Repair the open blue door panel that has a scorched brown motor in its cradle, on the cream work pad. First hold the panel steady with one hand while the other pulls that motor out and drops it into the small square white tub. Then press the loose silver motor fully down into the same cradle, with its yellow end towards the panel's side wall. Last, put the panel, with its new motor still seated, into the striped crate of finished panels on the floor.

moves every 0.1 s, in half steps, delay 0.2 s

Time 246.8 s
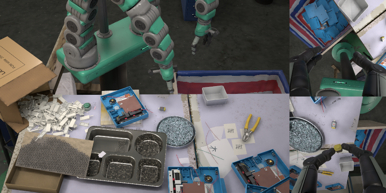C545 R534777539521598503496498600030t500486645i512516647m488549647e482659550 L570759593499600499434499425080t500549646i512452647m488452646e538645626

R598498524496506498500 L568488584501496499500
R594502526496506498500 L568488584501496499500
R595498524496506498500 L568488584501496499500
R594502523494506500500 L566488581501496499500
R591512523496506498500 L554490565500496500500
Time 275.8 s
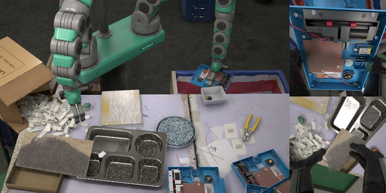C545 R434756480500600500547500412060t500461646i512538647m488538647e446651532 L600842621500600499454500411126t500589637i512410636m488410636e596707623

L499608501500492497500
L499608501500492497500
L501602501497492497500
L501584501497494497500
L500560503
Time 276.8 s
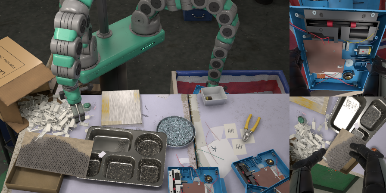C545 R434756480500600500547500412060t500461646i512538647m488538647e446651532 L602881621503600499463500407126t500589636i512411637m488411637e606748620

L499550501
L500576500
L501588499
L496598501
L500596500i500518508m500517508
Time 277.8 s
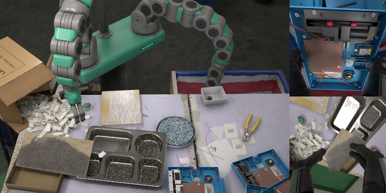C545 R434756480500600500547500412060t500461646i512538647m488538647e447651532 L601919621502600499462500407126t500589636i512411637m488411637e606784618

L501554499
L499538501
L499532501
L500528500
L500526500
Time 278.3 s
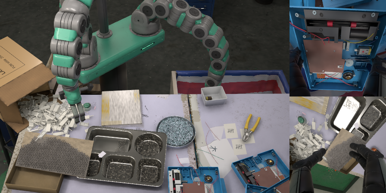C545 R434756480500600500547500412060t500461646i512538647m488538647e446651532 L601936621503600499463500407126t500589636i512411637m488411637e603802619

L499520501
L499514501
hold
hold
hold
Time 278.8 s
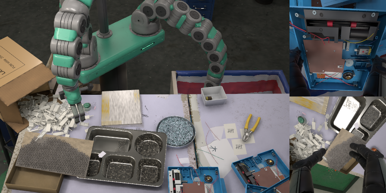C545 R434756480500600500547500412060t500461646i512538647m488538647e447651532 L601942621503600499463500407126t500589636i512411637m488411637e601809620

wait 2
L500500500t500485507i500513506m500512506
Lt500495503i500504503m500504503
Lt500501500i500499500m500499500
Lt500501499i500499499m500499499
Lt500501499i500499499m500499499
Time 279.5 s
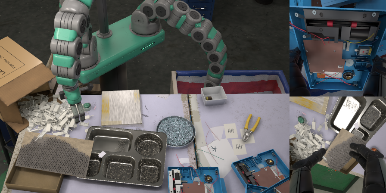C545 R434756480500600500547500412060t500461646i512538647m488538647e447651532 L601942621503600499463500407126t500590636i512410637m488411637e601809620

Lt500501498i500498498m500498498
Lt500505495i500494496m500494496
Lt500510491i500489493m500489493
hold
Lt500505496
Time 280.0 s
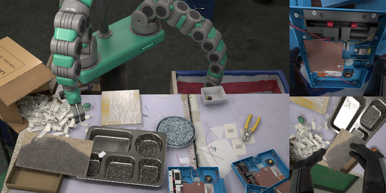C545 R434756480500600500547500412060t500461646i512538647m488538647e447651532 L601941621503600499463500407126t500593633i512407634m488407634e601809620

Li500499499
hold
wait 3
L500482500
L500462500
L500442500
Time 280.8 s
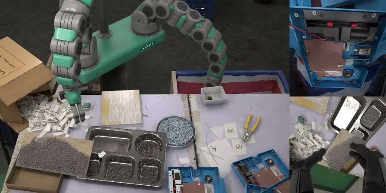C545 R434756480500600500547500412060t500461646i512538647m488538647e447651532 L601941621503600499463500407126t500602626i512399629m488398628e601809620

L497428500
L503416497
L500412500
L504404499
L499398501
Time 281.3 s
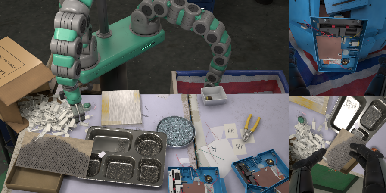C545 R434756480500600500547500412060t500461646i512538647m488538647e447651532 L602923621504600498463500407126t500602626i512399629m488397628e604793618

L500394497
L497394497
L500396500
L501396501
L503394500
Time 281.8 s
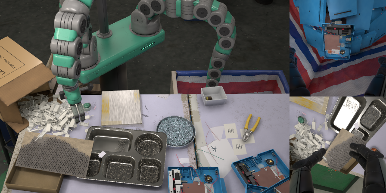C545 R434756480500600500547500412060t500461646i512538647m488538647e447651532 L601896621504600498463500407126t500602626i512399629m488397628e607767620

L500394500
L503394500
L500398503
L501418501
L504442499
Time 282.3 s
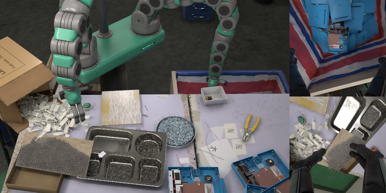C545 R434756480500600500547500412060t500461646i512538647m488538647e447651532 L601869621504600498462500407126t500602626i512399629m488397628e605739621

L500472500
hold
L500498500
hold
hold
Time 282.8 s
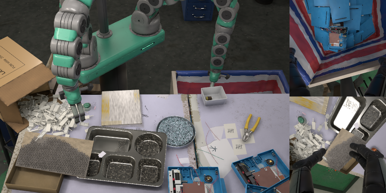C545 R434756480500600500547500412060t500461646i512538647m488538647e447651532 L601859621503600498462500407126t500602626i512399629m488397628e602726622

hold
hold
hold
hold
hold
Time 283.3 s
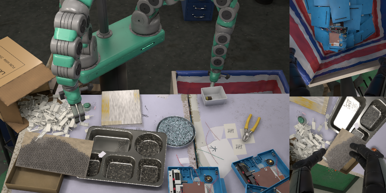C545 R434756480500600500547500412060t500461646i512538647m488538647e447651532 L602858621503600499463500407126t500602626i512399629m488397628e602726622

hold
hold
hold
hold
hold
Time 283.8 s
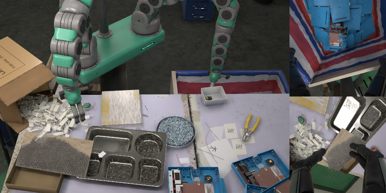C545 R434756480500600500547500412060t500461646i512538647m488538647e447651532 L602858621503600499463500407126t500602626i512399629m488397628e602726622

done
